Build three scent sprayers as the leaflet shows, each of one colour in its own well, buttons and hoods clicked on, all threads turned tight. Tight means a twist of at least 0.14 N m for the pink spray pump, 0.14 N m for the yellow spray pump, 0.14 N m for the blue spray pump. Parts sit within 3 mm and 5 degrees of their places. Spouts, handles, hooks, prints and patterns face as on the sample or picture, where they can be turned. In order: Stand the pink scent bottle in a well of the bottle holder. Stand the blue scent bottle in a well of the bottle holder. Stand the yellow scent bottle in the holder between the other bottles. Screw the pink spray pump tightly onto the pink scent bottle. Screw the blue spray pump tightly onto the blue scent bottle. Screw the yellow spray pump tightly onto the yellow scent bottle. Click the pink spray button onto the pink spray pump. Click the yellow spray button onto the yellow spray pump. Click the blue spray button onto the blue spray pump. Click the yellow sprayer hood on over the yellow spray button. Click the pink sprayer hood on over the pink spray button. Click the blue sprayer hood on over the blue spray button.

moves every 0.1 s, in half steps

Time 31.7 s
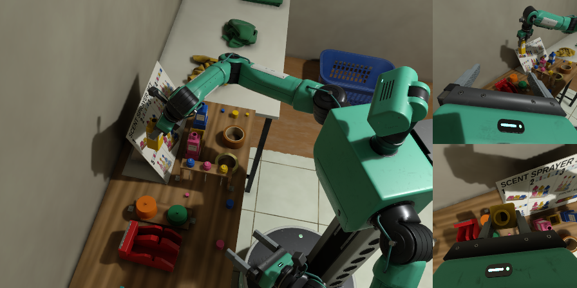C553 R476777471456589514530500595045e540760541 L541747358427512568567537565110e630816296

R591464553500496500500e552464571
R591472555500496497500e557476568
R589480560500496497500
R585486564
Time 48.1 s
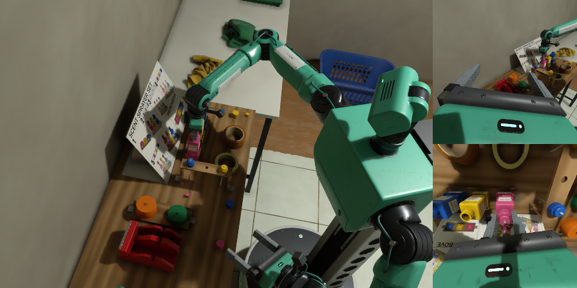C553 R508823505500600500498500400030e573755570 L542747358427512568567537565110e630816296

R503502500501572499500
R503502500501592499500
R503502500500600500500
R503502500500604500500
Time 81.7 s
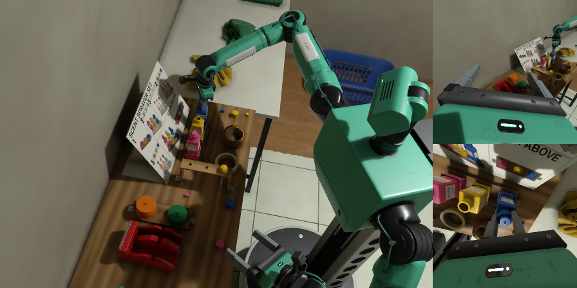C553 R515825548499600500478500598030e598739580 L541747359427513568567537565110e630816296

R504498496500604497500
R503498497499604499500
R503498497500602500500e500508503
R503498497500604500500
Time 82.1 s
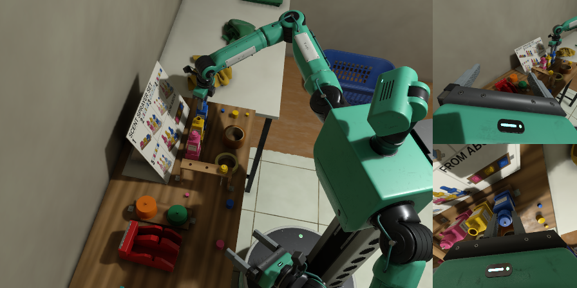C553 R515825547500600501552499585030e597739580 L541747359427513568567537565110e630816296

R503498497499604499500
R503498497497604500500
R503498497500604500500
R503498497500604500500
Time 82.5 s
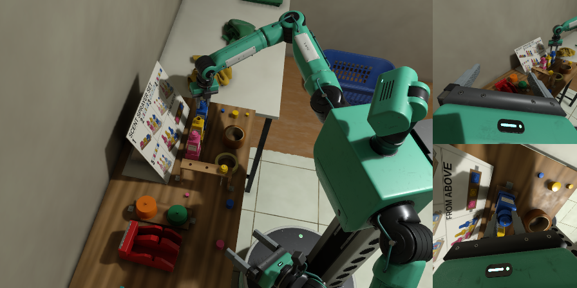C553 R516825547500600501597500524030e597740580 L541747359427513568567537565110e630816296

R503498497500602500500
R501498499500602500500
R501498499499604501500
R503498500499598501500
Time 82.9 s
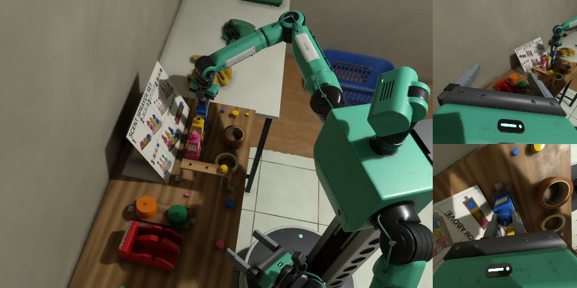C553 R515825547500600501587500450030e597739580 L541747359427513568567537565110e630816296

R503498497500562500500
hold
hold
R503498500497500500500
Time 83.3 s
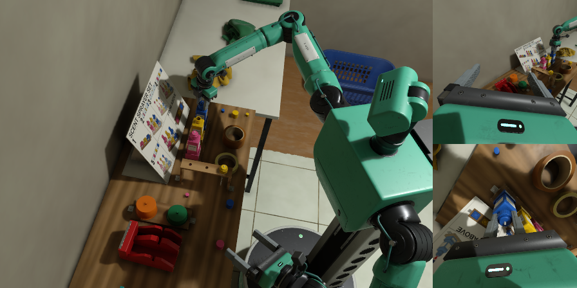C553 R515825547500600501570501429030e597739580 L541747359427513568567537565110e630816296

hold
hold
R503496497500478500513
R503496497500454500500
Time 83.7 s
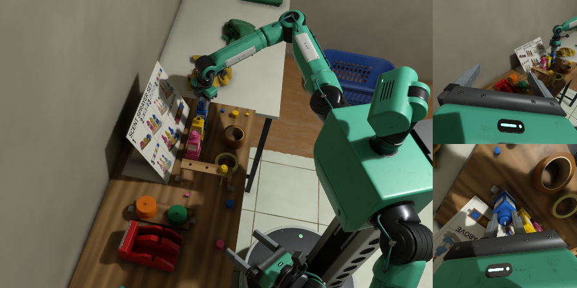C553 R516825547500600500574500433030e597739580 L541747359427513568567537565110e630816296

R503498497500428500500
R503498500500408500500
R503498500500400500500e499508501
R501496499500398500500
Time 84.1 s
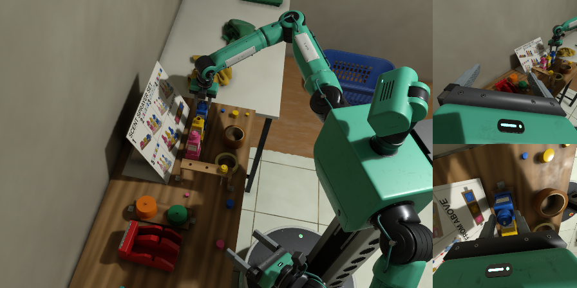C553 R516825547501600500599499490043e597739580 L541747359427512568567537565110e629816296

R501496499500398503500
R503498500500396503500
R504498498500396500500
R503498497500396500500
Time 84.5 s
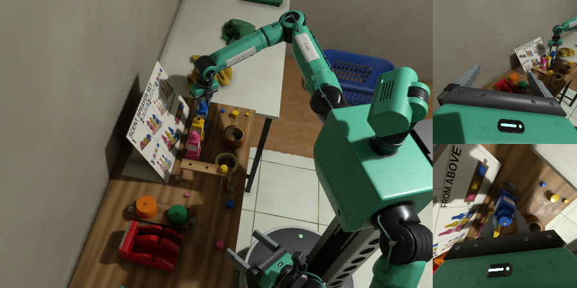C553 R516825547500600500579500561043e597739580 L541747359427512568567537565110e629816296

R501498499500396500500
R501496499500398500500
R501496499499396501500
R503498500499396501500
